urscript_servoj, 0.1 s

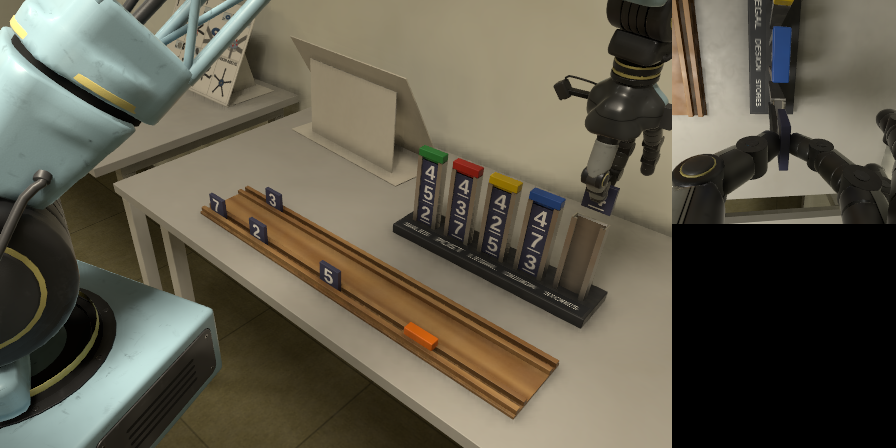R joints 36 44 4 83 -1 46 -14, 736 -430 241, 11 -3 -99, 94 -32 11, 2, tips 0 -14 175, 30 95 176, 0 11 177, -30 95 176. Torso joints 546. Camera -118 -383 678, 74 36 -56, 43 -90 0
servoj([0.6207, 0.7743, 0.0640, 1.4533, -0.0114, 0.8068, -0.2467])
rq_move(252)
set_thumb([0.000, -0.014, 0.175])
set_index([0.030, 0.095, 0.176])
set_middle([0.000, 0.011, 0.177])
set_ring([-0.030, 0.095, 0.176])
set_torso([0.546])

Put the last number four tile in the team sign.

servoj([0.6191, 0.7720, 0.0627, 1.4588, -0.0126, 0.8004, -0.2449])
rq_move(255)
set_thumb([0.000, 0.008, 0.164])
set_middle([0.000, -0.023, 0.157])
